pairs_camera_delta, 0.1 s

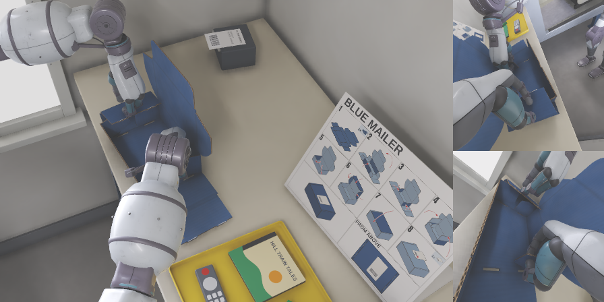R -115 36 1397, 21 54 82, -13 -81 57, 0, tips 23 40 132, 29 58 133, 9 57 78. L -272 -128 1438, -20 39 90, -60 -77 20, 7, tips 22 -37 153, 30 -74 149, 8 -56 81. Base. Camera 1141, 0 -63 -77

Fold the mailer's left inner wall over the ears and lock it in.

R: position x=+0 y=+2 z=+2 rotation rx=-0.1 ry=+0.1 rz=+0.1 thumb thumb_x=+4 thumb_y=+14 thumb_z=-6 index index_x=+2 index_y=-12 index_z=-9 middle middle_x=+0 middle_y=-1 middle_z=+0 | L: position x=-3 y=-3 z=+5 rotation rx=+0.1 ry=-0.2 rz=+0.2 grip=-1 thumb thumb_x=+0 thumb_y=+0 thumb_z=+0 index index_x=+0 index_y=+1 index_z=+0 middle middle_x=+0 middle_y=+0 middle_z=+0 | base forward=+0 left=+0 turn_left=+0.0
